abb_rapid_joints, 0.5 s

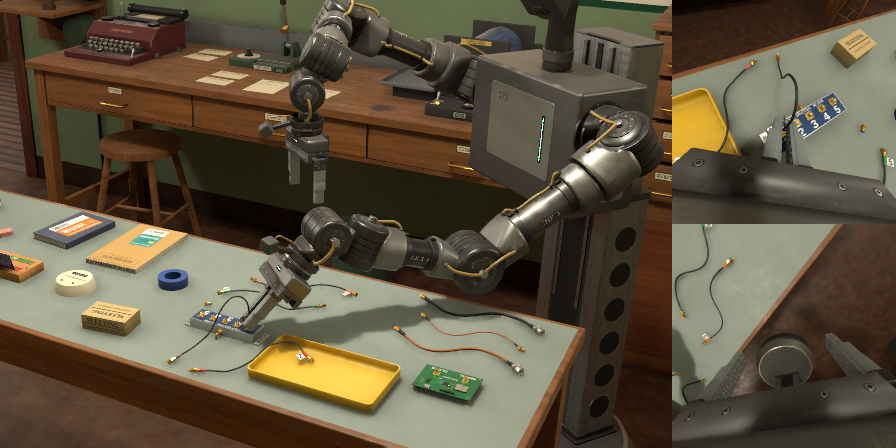R joints 116 11 -110 81 -80 27 158, 576 -122 152, 0 0 -100, 0 -100 0, 110. L joints 52 -7 -5 62 5 -71 -1, 818 162 38, 68 -7 -73, -8 -100 2, 7. Torso joints 612. Camera 1332 1505 849, -42 -82 -40, -89 45 2
T_ROB_R: MoveAbsJ [116.0,11.0,-110.2,80.9,-79.5,27.4,158.0], vmax, fine, tool0;
T_ROB_R: g_MoveTo 110.0;
T_ROB_L: MoveAbsJ [51.9,-6.7,-5.2,62.4,5.1,-71.5,-1.3], vmax, fine, tool0;
T_ROB_L: g_MoveTo 7.3;
Set_torso [611.5];

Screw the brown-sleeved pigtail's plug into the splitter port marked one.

T_ROB_R: MoveAbsJ [116.0,10.9,-110.2,80.7,-79.6,27.5,157.8], vmax, fine, tool0;
T_ROB_L: MoveAbsJ [52.6,-8.4,8.5,61.7,-10.0,-72.4,-10.8], vmax, fine, tool0;
T_ROB_L: g_MoveTo 22.3;
